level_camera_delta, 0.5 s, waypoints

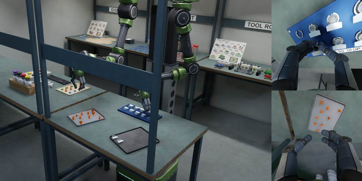R -375 678 1718, 0 100 0, 85 0 -52, 26, tips 0 -22 145, 12 21 147, -12 21 147. L 112 850 1766, 16 96 -23, -37 28 89, 11, tips 0 15 145, 12 -10 146, -12 -16 147. Base. Camera 1727, 2 37 93, 100 -4 0

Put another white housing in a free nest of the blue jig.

R500500500499500501501t500500500i500500500m500500500 L502507509500486500489t500497500i500500500m500506498 B500500500
